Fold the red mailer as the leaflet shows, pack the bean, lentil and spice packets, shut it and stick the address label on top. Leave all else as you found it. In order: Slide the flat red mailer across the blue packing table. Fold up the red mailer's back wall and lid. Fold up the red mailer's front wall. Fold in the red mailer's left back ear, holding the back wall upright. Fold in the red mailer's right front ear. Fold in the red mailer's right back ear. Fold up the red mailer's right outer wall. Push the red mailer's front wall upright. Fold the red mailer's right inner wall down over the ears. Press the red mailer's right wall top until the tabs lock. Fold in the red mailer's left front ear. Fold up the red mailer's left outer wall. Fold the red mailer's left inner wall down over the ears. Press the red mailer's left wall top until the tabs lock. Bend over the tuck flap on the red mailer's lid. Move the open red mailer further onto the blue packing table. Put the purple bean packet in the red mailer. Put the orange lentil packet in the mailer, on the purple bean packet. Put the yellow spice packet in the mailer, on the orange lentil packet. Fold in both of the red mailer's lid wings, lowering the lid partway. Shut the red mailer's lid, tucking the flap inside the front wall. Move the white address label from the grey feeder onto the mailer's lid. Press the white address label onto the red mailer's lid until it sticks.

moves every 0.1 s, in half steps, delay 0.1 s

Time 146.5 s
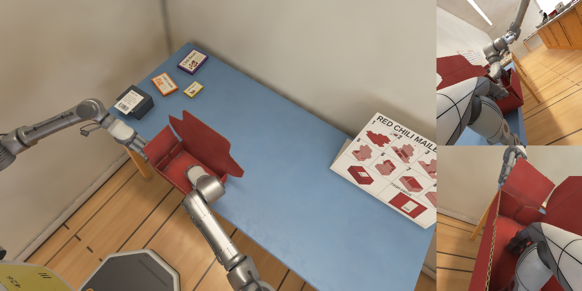C563 R487753333502600498450503587075t511506634i524596635m506597635r489597631e531694232 L425741365531593482419536547103t510501636i525384633m507379635r488379629e321698339

Lm500512500
hold
L502496502t501496501i500504501m500502500r500503500
Ri501498500 L504486511502504500500t501492501i500508501m500502500r500506500
L507478518502508502500t502489501i500510501m500504500r500509500
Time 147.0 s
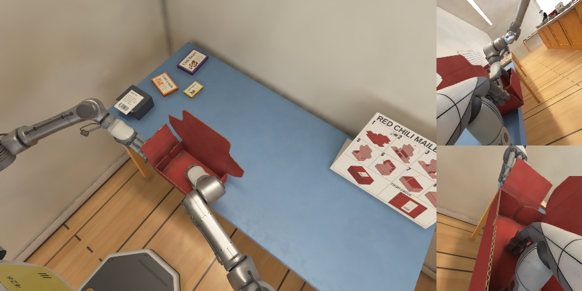C563 R487753333502600498450503587075t511506634i524597635m506597635r489597631e531694232 L426740365531593482420536547100t509508634i525390635m507393635r488388631e322697340

L508474522502510502500t502489500i500510500m500507500r500511500
Rm501506503 L516476522502510502500t502491500i500510500m500509500r500511500
L538480524500514500500t502491500i500509500m500510500r500511500
L556484518500516500500t502491500i500509500m500511500r500511500
L558482496t502491500i500509500m500511500r500506500
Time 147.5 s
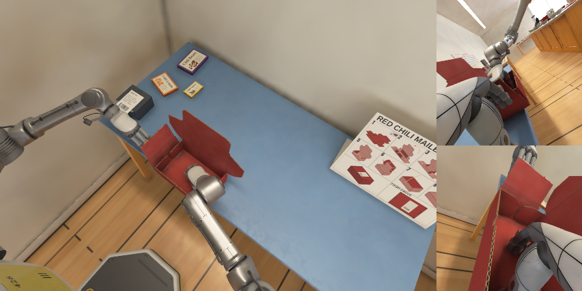C563 R487752333503600498450503587074t511506634i525596635m507597635r489597631e531694232 L431734372528594479425535556070t512492634i525406636m507405636r488405631e334694347

L548478475t500494500i500502500m500502500r500504500
L535478470t501478497i499511499m500506499r500504500
L528480473t503462490i499521496m500511497e513494507
Ri499500501 L527482477t500503500i500501500m500501500
Ri499500500m500506502 L527480479t497516502m500497501
